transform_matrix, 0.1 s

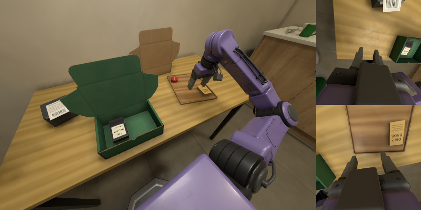R 383 -457 117, 18 -3 -98, -23 -97 -2, 71. L 455 278 181, 15 -22 -96, -11 -97 21, 32. Base. Head -33 47. Camera 117 -43 450, 57 -37 -73, -54 -84 0
right matrix: 0.956 -0.234 0.177 0.383 -0.233 -0.972 -0.027 -0.457 0.178 -0.015 -0.984 0.117; gripper: 0.071
left matrix: 0.983 -0.114 0.146 0.455 -0.079 -0.971 -0.224 0.278 0.167 0.209 -0.964 0.181; gripper: 0.032
base: 0.000 0.000 0.000
head: -0.575 0.825

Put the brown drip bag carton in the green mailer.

right matrix: 0.952 -0.258 0.166 0.390 -0.254 -0.966 -0.046 -0.549 0.172 0.001 -0.985 0.094
left matrix: 0.983 -0.114 0.146 0.455 -0.079 -0.971 -0.223 0.278 0.167 0.208 -0.964 0.181
